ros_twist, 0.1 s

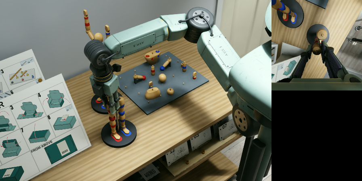R 629 281 172, 4 -10 -99, -94 -35 0, 27. Base. Camera -206 700 1058, 63 -40 -66, -57 -82 -5

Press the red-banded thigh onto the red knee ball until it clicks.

twist: {linear: {x: 0.000, y: 0.001, z: -0.042}, angular: {x: 0.00, y: 0.00, z: 0.00}}
gripper: {position: 0.000}
cmd_vel: {linear: {x: 0.000, y: 0.000}, angular: {z: 0.00}}
